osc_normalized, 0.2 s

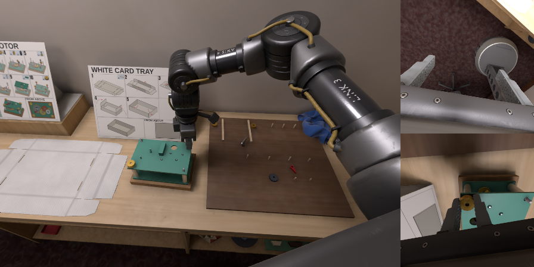R 552 -109 116, 0 1 -100, -98 19 0, 23. L 295 459 312, 0 0 -100, 0 -100 0, 110. Base. Head -17 48. Camera 125 -23 650, 64 -19 -75, -29 -96 0

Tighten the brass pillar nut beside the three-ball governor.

[0.002, 0.002, -0.002, -0.002, -0.001, -0.673, 0.69, 0.000, 0.000, 0.000, 0.000, 0.000, 0.000, -1.00, 0.000, 0.000, 0.000, 0.000, 0.000]
